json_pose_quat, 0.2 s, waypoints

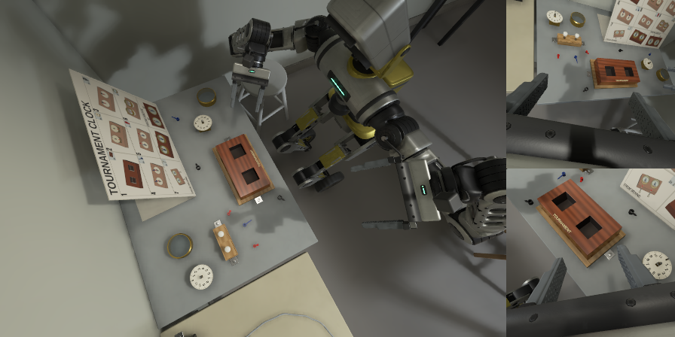R 411 -79 957, 47 53 -71, 84 -52 17, 70. L 328 332 1105, 69 -36 -63, -31 -93 20, 110. Base. Camera 595 317 1578, -17 -29 -94, -89 45 2
{"right": {"position": [0.411, -0.079, 0.957], "rotation": [0.113, -0.790, -0.478, -0.367], "gripper": 0.070}, "left": {"position": [0.328, 0.332, 1.105], "rotation": [0.157, 0.897, -0.100, 0.400], "gripper": 0.110}, "base": [0.000, 0.000, 0.000]}

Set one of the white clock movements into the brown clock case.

{"right": {"position": [0.434, -0.102, 0.957], "rotation": [0.078, -0.855, -0.372, -0.353], "gripper": 0.034}}
